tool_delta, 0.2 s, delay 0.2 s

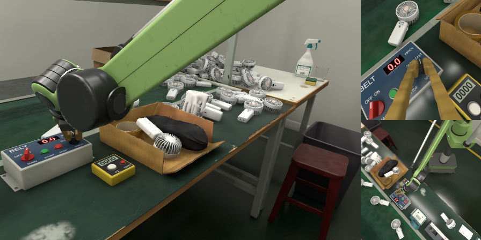R -267 355 659, -20 75 63, 95 -1 30, 7. Camera 1192, 3 40 92, 100 -8 0

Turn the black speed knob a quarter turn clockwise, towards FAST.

R500499502470499535493
